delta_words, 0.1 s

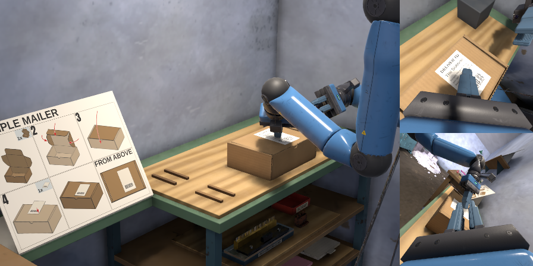R 345 600 1898, -66 0 -75, -43 -82 38, 16. L 231 650 1827, 13 74 66, 98 0 -20, 0. Base. Camera 1606, 0 34 94, 100 0 0

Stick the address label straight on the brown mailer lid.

R left 1 down 1 away 1 L up 5 tipaway 0 B500500500
